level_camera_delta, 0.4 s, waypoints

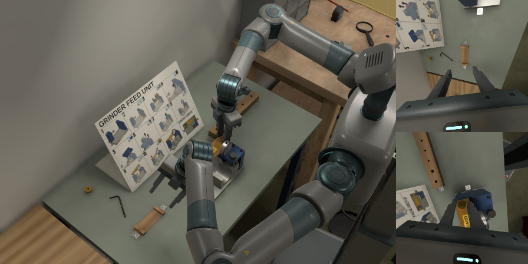R 147 1364 1153, 0 100 0, 49 0 -87, 34. L -57 1299 851, -39 92 6, 81 37 -46, 66. Camera 1487, 3 76 65, 100 -4 0

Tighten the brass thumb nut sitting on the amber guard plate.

R500500500500532500466 L500500500
